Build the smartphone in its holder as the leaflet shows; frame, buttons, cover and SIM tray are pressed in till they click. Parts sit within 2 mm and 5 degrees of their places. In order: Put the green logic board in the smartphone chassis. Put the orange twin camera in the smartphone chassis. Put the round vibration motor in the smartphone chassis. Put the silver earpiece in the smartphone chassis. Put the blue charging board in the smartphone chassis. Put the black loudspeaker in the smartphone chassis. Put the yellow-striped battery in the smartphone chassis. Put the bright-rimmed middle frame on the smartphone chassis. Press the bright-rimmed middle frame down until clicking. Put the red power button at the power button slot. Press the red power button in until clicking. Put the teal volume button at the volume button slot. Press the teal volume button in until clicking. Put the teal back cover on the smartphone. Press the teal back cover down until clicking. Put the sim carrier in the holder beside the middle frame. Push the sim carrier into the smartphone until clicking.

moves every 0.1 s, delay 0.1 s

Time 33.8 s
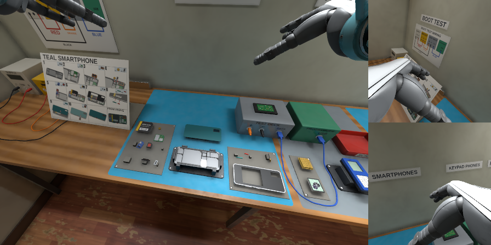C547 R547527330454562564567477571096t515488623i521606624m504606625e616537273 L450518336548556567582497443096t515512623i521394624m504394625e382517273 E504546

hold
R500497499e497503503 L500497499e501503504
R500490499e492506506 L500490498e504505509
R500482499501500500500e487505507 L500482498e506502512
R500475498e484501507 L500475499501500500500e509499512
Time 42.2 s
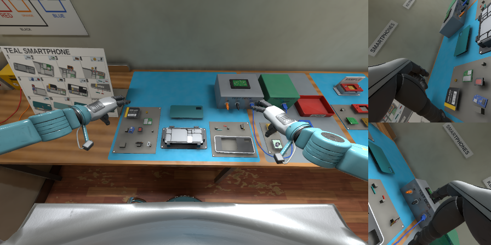C558 R574617324506590543464461585096t515488623i521606624m504606625e633559237 L434617333497590544436532430080t515512623i517394624m504440610e370557249 E500558

hold
hold
Lm500500498
L501499501499498500500
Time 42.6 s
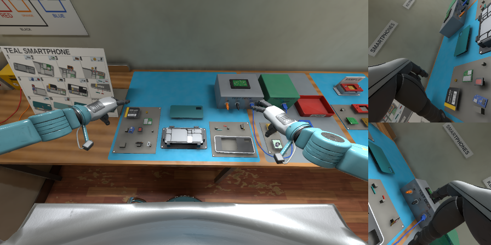C558 R574617324506590543464461585096t515488623i521606624m504606625e633559237 L434617333497590544436532430072t515512623i516395624m506456575e370557249 E500558

L505496502497495500500
L509496503496493499500t500495501i500505501
L510498504495492499500t500489502i500511502
L510500505495491499500t500487501i500512501
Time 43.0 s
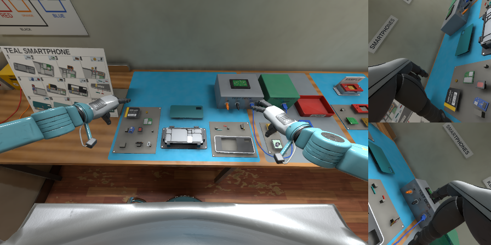C558 R574617324506590543464461585096t515488623i521606624m504606625e633559237 L436616334495592540440530426070t515511623i516396624m506456574e371558251 E500558

L510501504495491499500t500489499i500513495
L510502504495491499500t500490493i500511490
L510503505495491499500t500489486i500512483
L510504505495491498500t500489484i500510487
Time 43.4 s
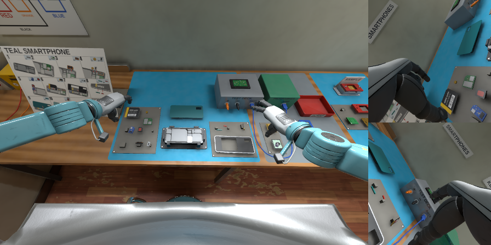C558 R574617324506590543464461585096t515488623i521606624m504606625e633559237 L440616335492594532451524416045t515495623i516415620m506456574e374563256 E500558

L510505505495492498500t500491488i500503492
L510506504495492498500t500495494i500503498
L509506504495491498500t500497498i500502500
L509507504495491497500i500503500
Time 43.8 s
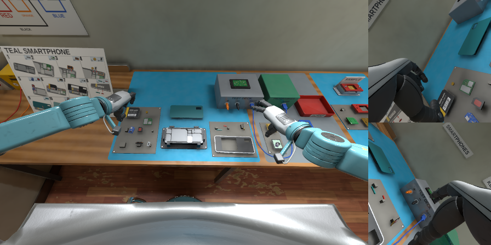C558 R574617324506590543464461585096t515488623i521606624m504606625e633559237 L444619337491597524463519409028t516483607i516423607m506456574e379568262 E500558

L509508505495491497500t501494499i501508498m500500498
L509509505495491498500t500499500i500502500m500501500
L510509504496491498500i500499500m500500501e513508512
L510511504496491497500t500502500m500500501
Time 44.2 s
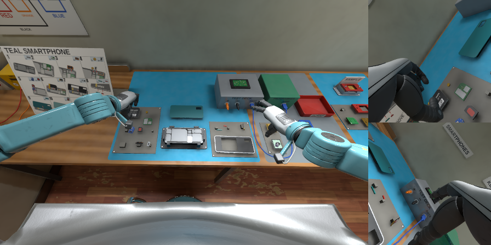C558 R574617324506590543464461585096t515488623i521606624m504606625e633559237 L448622339492599515476513404021t516479606i517429607m506456573e384573267 E500558

L509513504496492497500
L509516504496492496500
L509519504496491496500
L508522504496492497500
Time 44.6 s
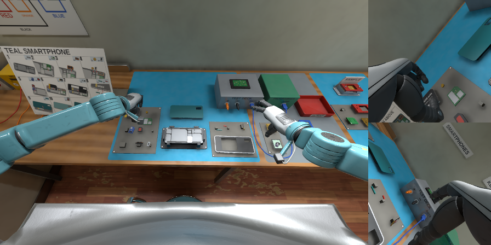C558 R574617324506590543464461585096t515488623i521606624m504606625e633559237 L452628340496600508489508401024t516481606i517426607m506456574e390577271 E500558

L507526504497493498500
L506526502498495498500
L504523501499497498500
L501517500499498499500
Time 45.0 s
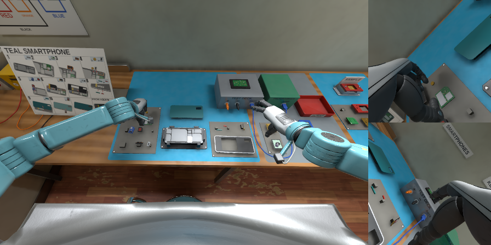C558 R574617324506590543464461585096t515488623i521606624m504606625e633559237 L455637341499600503499503400024t516481606i517426607m506456574e396583272 E500558

L500510500
hold
L500501500
hold
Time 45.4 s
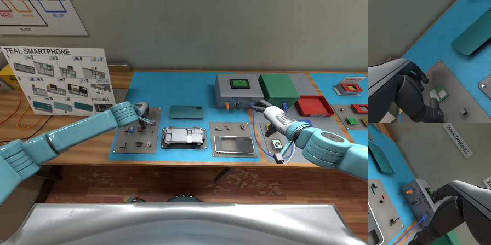C558 R574617324506590543464461585096t515488623i521606624m504606625e633559237 L456643341500600502501502400024t516481606i517426607m506456574e398585272 E500558

hold
L500508500
L501515500
L501515500
L500510501
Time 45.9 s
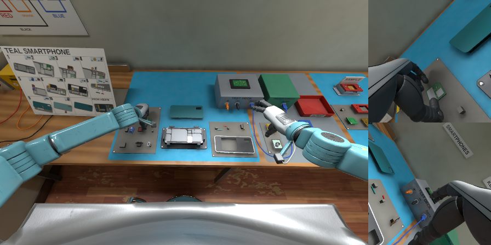C558 R574617324506590543464461585096t515488623i521606624m504606625e633559237 L456646341500600502501502400024t516481606i517426607m506456574e399586271 E500558

L500506500
hold
Lt501500500
Lt501496501i501504501
hold
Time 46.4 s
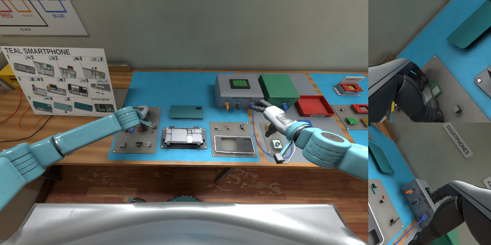C558 R574617324506590543464461585096t515488623i521606624m504606625e633559237 L456649342500600502501502400024t516480606i517426607m506456574e400587271 E500558

Li500505500
Li500505500
Lt500501500i500501500
Lt500498499i500503499m500500498
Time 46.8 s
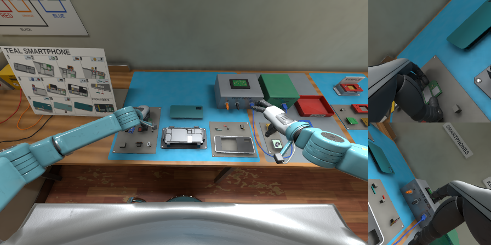C558 R574617324506590544464461585096t515488623i521606624m504606625e633559238 L456649342500600502501502400020t516478607i517431608m506456574e400587271 E500558

Lt500497499m500500497
Lt500496499i500504499m500500497
Lm500500497
Lm500500497
Li501505498m500500497
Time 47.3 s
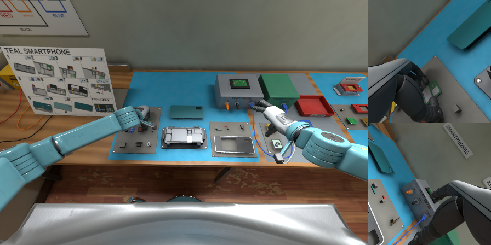C558 R574617324506590544464461585096t515488623i521606624m504606625e633559238 L456649342500600502501502400019t517478607i517430608m506456571e400587271 E500558

hold
Lm500500497
L500499500e498497502
L500495500
L503489499m500499498
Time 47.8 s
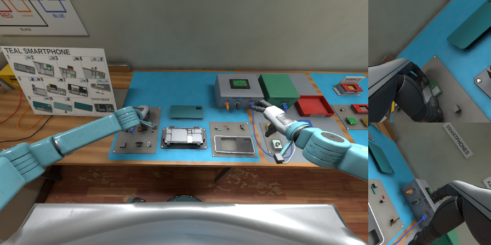C558 R574617324506590544464461585096t515488623i521606624m504606625e633559238 L456649342500600502501502400019t517478607i517430608m506456567e399587271 E500558

L508482497
L519479492
L533479486500501500500
L543483482
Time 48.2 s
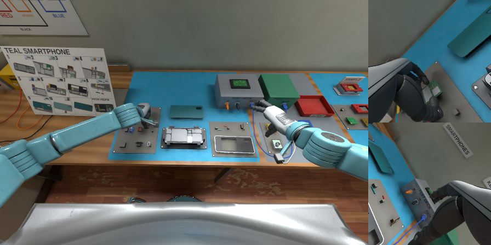C558 R574617324506590543464461585096t515488623i521606624m504606625e633559237 L460642340500600502501502400020t517478607i517430608m506455564e400586272 E500558

L547487481e528510511
L548492479500501500500e532511511
L549494479e535512509
L549497479e539512507
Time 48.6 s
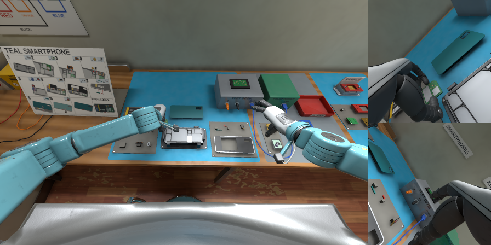C558 R574617324506590543464461585096t515488623i521606624m504606625e633559237 L479636332500600503500503400020t517478607i517430608m506455564e411590277 E500558

L549499479e541511505
L549501479500501499500e541510502
L548504480e541508499
L540507483e536506497
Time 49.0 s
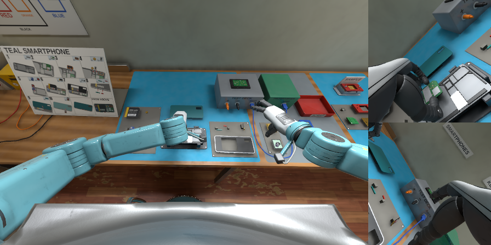C558 R574617324506590543464461585096t515488623i521606624m504606625e633559237 L500635323501600503499503400020t517478607i517430608m506455564e428595279 E500558

L527509488
L515508493
L508504497
L503502498
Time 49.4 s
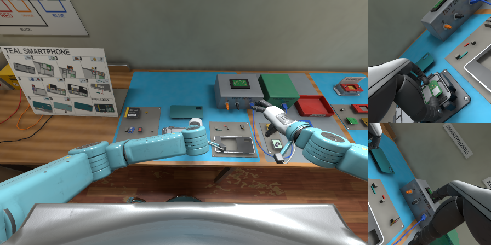C558 R574617324506590543464461585096t515488623i521606624m504606625e633559237 L513639318501600503499503400020t517478607i517430608m506455564e440597278 E500558

L501501499
hold
hold
L499502500500501498500
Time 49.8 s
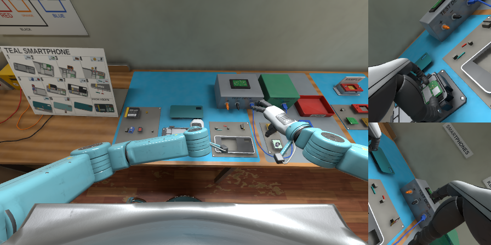C558 R574617324506590543464461585096t515488623i521606624m504606625e633559237 L514639317501600503499503400020t517478607i517430608m506455564e441597277 E500558

L499503500500501496500
L499505500
L499505500500500498500i500504499
Lt500499500i500501500
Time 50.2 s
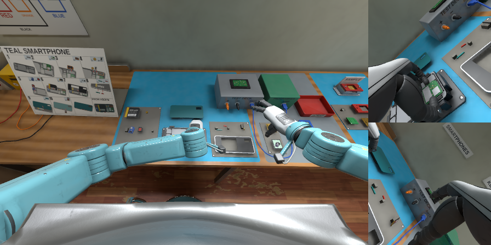C558 R574617324506590543464461585096t515488623i521606624m504606625e633559237 L514641317505600503498503400020t517478607i517430608m506455564e439598276 E500558

Lt500501500i500499500
Lt500502501
Lt500503501i500498500
Lt500503501
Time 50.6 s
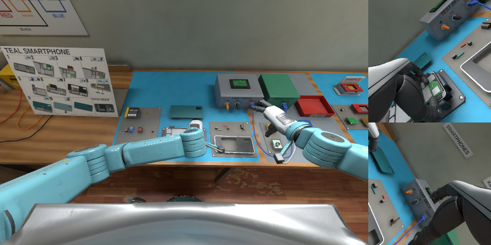C558 R574617324506590543464461585096t515488623i521606624m504606625e633559237 L514641317506600503498503400020t517478606i517430608m506455564e438598276 E500558

Li500498500
L500502500t500503501
hold
Lt500503501
hold
Lt500503501
hold
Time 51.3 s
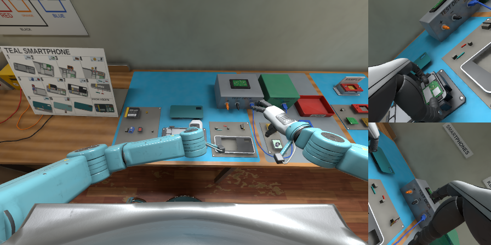C558 R574617324506590543464461585096t515488623i521606624m504606625e633559237 L514641317506600502498503400024t517480606i517427608m506455564e438598276 E500558

Lt499503502
L500497499
L499492499500501500500t500499501i500501500m500501510
L494488500501504499500t500498499i500503499m500501509
L488488500500508499500t500496498i500504498m500500504
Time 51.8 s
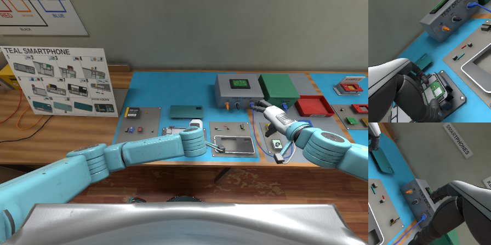C558 R574617324506590543464461585096t515488623i521606624m504606625e633559237 L513639317506600502497503400024t516481608i517428608m506457570e438598276 E500558

L481491499500513498500i500499500m500500502
L476493499499517497500m500500502e455489503
L473495499499519496500i500498501e451485502
L473497499498519496500t501500501
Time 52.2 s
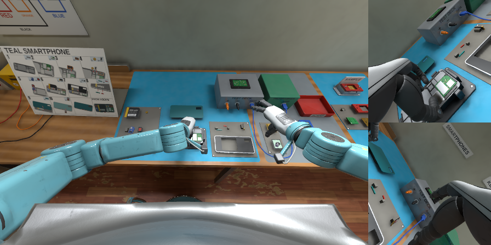C558 R574617324506590544464461585096t515488623i521606624m504606625e633559237 L505635317510600501476503403020t516478606i517428608m506457574e425595277 E500558

L473498498498519496500
L473498499498519496500
L473499499498519496500
L473500499497519497500
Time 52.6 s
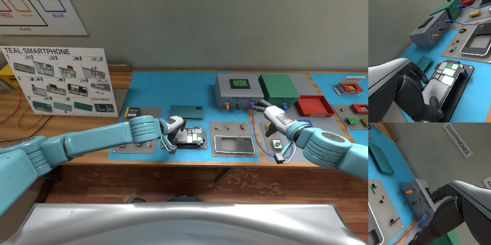C558 R574617324506590544464461585096t515488623i521606624m504606625e633559237 L495634316514599496453503412021t517478607i517428608m506456574e406587276 E500558

L473501499497520497500
L473501499497520497500
L473501499497519497500
L474502499496519497500
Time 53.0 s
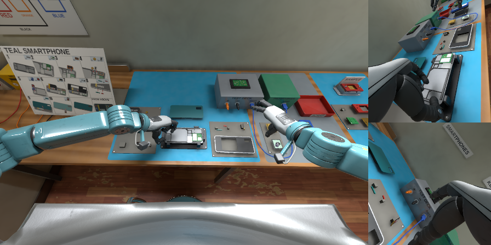C558 R574617324506590544464461585096t515488623i521606624m504606625e633559237 L482634315516598487428503431021t517478607i517428608m506456574e393576275 E500558

L474502499496519498500
L474502500496519498500
L474503499496519498500
L475504499496520498500
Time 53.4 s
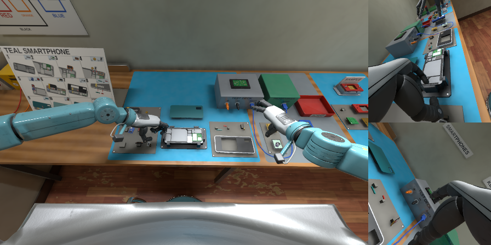C558 R574617324506590543464461585096t515488623i521606624m504606625e633559237 L471635314514596477412502453021t517478607i517428608m506456574e387567275 E500558

L475504498496520499500
L476505498496520499500
L476507498496520499500
L477508499496519499500
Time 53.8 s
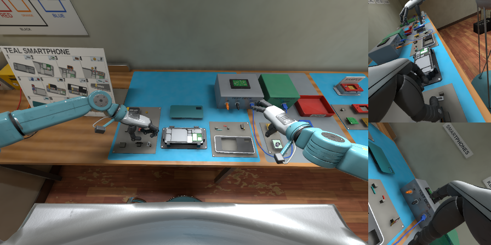C558 R574617324506590543464461585096t515488623i521606624m504606625e633559237 L460637313509595469402502480021t517478607i517428608m506456574e388568276 E500558

L481509499497514500500
L487510499498509501500
L493508499499505501500
L497505500499503500500
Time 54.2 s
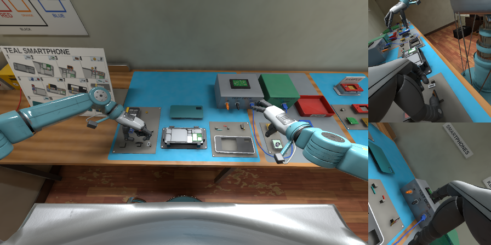C558 R574617324506590543464461585096t515488623i521606624m504606625e633559237 L453641312503593464400502498021t517478607i517428608m506456574e391570278 E500558

hold
hold
hold
L500507500501500501500e502499502
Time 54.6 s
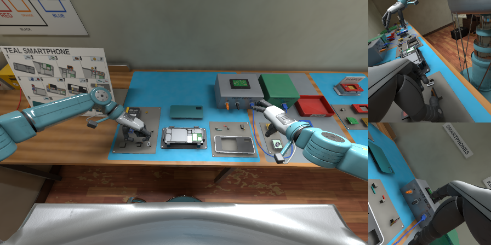C558 R574617324506590543464461585096t515488623i521606624m504606625e633559237 L452641312503593463400503500021t517478607i517428608m506456574e392571278 E500558

L500515500
L500515500
L500511500
hold
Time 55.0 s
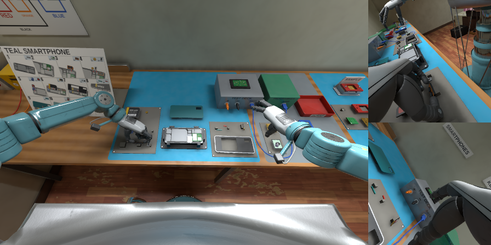C558 R574617324506590543464461585096t515488623i521606624m504606625e633559237 L452647312502593464400502500021t517478607i517428608m506456574e394572279 E500558

hold
L500500500
Lt500495500i500505500
hold
Li500505500
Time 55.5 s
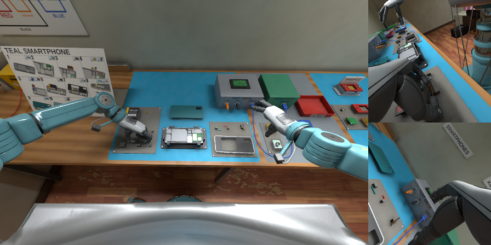C558 R574617324506590543464461585096t515488623i521606624m504606625e633559237 L452647313502593464400502500017t517476607i517431608m506456574e394573279 E500558

Li500505500
Lt500502499i500501499
Lt500501499i500502499m500500498
Lt500500499m500500497
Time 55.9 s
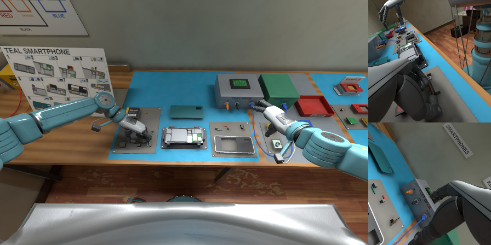C558 R574617324506590543464461585096t515488623i521606624m504606625e633559237 L452647313502593464400502500015t517475607i517434608m506456574e394573279 E500558

Lt500497499i500503499m500500497
Lm500500497
Lm500500497
Lm500500497
L500498500m500500497
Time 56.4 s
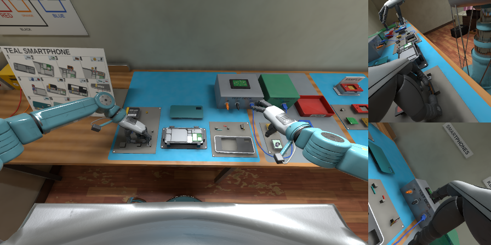C558 R574617324506590543464461585096t515488623i521606624m504606625e633559237 L452647313502593464400502500014t517474606i517434608m506456570e394573279 E500558

L500494500i501504499
L500493500
hold
hold
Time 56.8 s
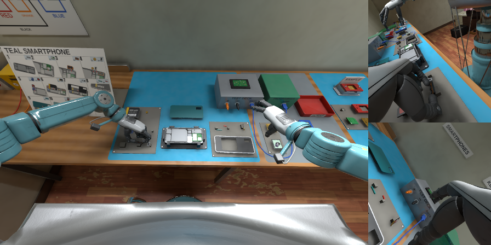C558 R574617324506590543464461585096t515488623i521606624m504606625e633559237 L452645313502593464400502500012t517473606i518435607m506456567e393572279 E500558

Lt501499500i500501500
Lt501499501i500501501m500500508
Lt501496501i500504501
Lt500495501
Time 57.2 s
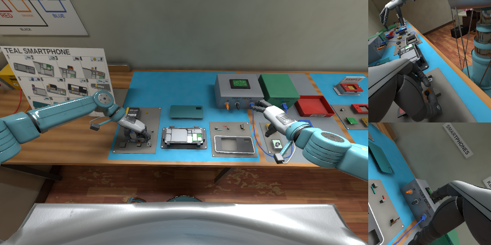C558 R574617324506590543464461585096t515488623i521606624m504606625e633559237 L452645313502593464400502500009t518472606i518438607m506457569e393572279 E500558

Lt500495500i500505500
Lt500496500i501505500
Li501505500
Lt500497500i501505500
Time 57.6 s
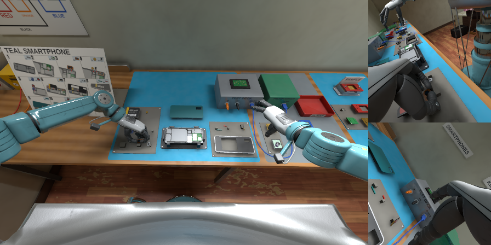C558 R574617324506590543464461585096t515488623i521606624m504606625e633559237 L452645313502593464400502500001t518466607i519443608m506456575e393572279 E500558

Lt500497500i500504500
Lt500497500
L500499501502500500500t500505500i499490500
L500495501506499500500t499511500i498484500
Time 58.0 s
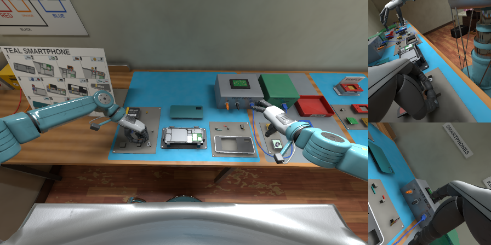C558 R574617324506590543464461585096t515488623i521606624m504606625e633559237 L452645313502593464400502500000t518463607i519448608m506456575e393572279 E500558

L500493502509498500500t499513500i498484500
L500494502510497500500
L500497502511497500500
L500498502511497499500
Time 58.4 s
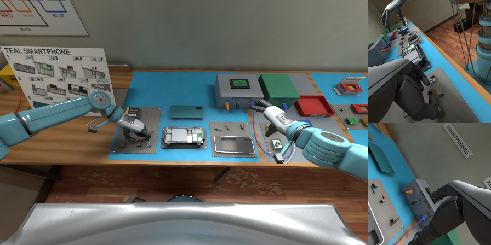C558 R574617324506590544464461585096t515488623i521606624m504606625e633559237 L452643314502597475400502497016t517475607i517431608m506456575e389570276 E500558

L501498503511497499500
L501499503511497500500
L500500502510497501500
L500501501509498501500
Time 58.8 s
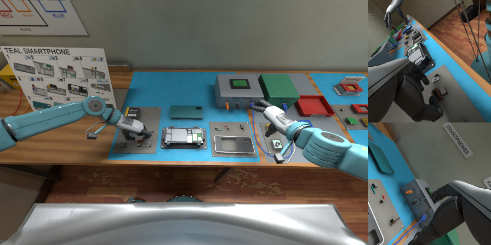C558 R574617324506590543464461585096t515488623i521606624m504606625e633559237 L452643316503600491400503493018t517476607i517430608m506456575e385568271 E500558

L500501501506498500500
L500500501503499500500
hold
L500500500
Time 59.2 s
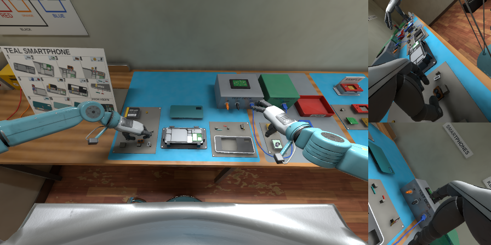C558 R574617324506590543464461585096t515488623i521606624m504606625e633559237 L452643316503600500400503491018t517476607i517430608m506456575e383567269 E500558

hold
hold
L500508499500499499500e501501501
L500516499
L500516500
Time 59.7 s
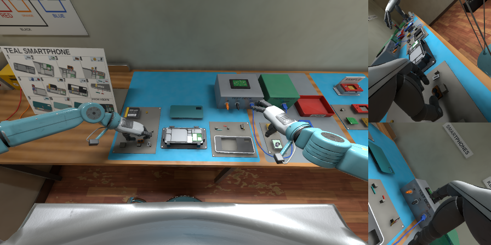C558 R574617324506590543464461585096t515488623i521606624m504606625e633559237 L452645316503600500401503490018t517476607i517430608m506456575e383567269 E500558

L501511500
L501505500
L500502500
hold
Lt500497500i500503500
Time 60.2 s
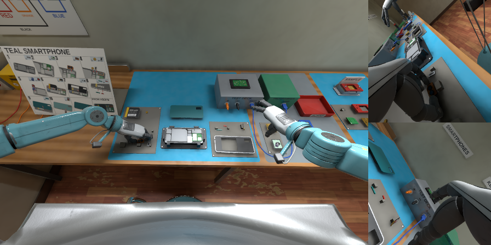C558 R574617324506590544464461585096t515488623i521606624m504606625e633559238 L453649316503600501401503490018t517476606i517430608m506456575e384570270 E500558

Lt501495500i501505500
Li501505500
Li501505500
Lt500500499i500502499m500500499
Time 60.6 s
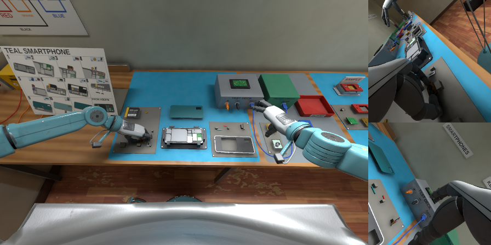C558 R574617324506590544464461585096t515488623i521606624m504606625e633559238 L453649316503600501401503490014t517474607i518434608m506456575e384570270 E500558

Lt500498499i500503498m500500497
hold
Lt500497500i500504499m500500497
Lm500500497
hold
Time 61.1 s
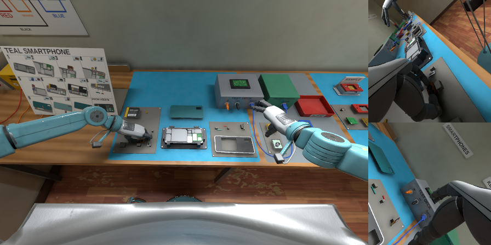C558 R574617324506590544464461585096t515488623i521606624m504606625e633559238 L453649316503600501401503490014t517474606i517434608m506456571e384570270 E500558

Lt500497499m500500497
L500501500
L500497500m500500497
L501492500
L506485501i501504498m500500497
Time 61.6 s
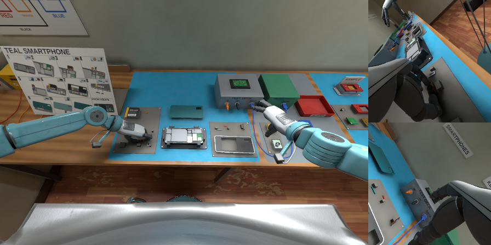C558 R574617324506590543464461585096t515488623i521606624m504606625e633559237 L453648316503600500401503490013t517473606i517434608m506456567e384569269 E500558

L515480502
L529479504500501500500
L542481506500502500500
L550485507500503500500e526503529
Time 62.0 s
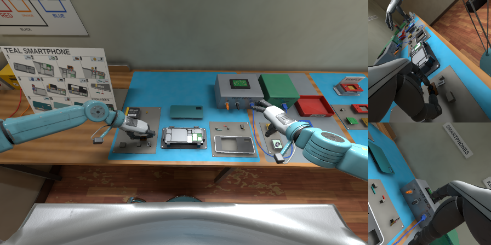C558 R574617324506590544464461585096t515488623i521606624m504606625e633559238 L459641317503600501401503490013t517473607i518434608m506456565e385568272 E500558

L553489507499503500500e531504530
L553493508500502500500e536506529
L553496508500502500500e539506526
L554498507500503500500
